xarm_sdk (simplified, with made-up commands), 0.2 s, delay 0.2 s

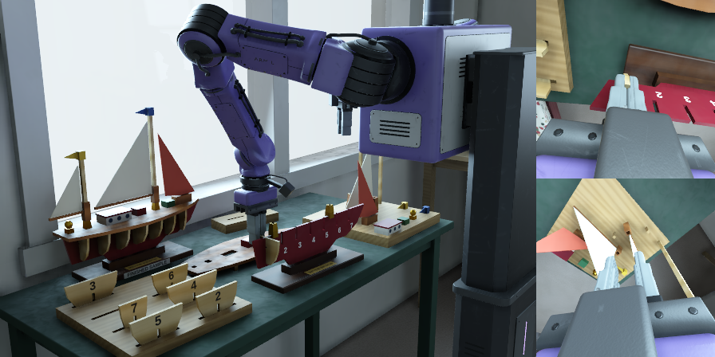R 524 -367 281, 0 0 -100, 81 -58 0, 24. L 390 182 114, -1 0 -100, -8 -100 0, 5. Base. Camera -538 1189 598, 64 -73 -24, -75 -66 -2
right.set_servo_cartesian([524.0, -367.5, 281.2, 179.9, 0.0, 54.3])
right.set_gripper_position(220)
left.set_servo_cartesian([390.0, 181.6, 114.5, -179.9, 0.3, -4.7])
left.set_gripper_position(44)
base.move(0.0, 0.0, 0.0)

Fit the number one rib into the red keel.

right.set_servo_cartesian([524.3, -367.5, 281.1, 180.0, 0.0, 54.3])
left.set_servo_cartesian([390.2, 181.6, 114.6, -179.9, 0.4, -4.8])
left.set_gripper_position(144)
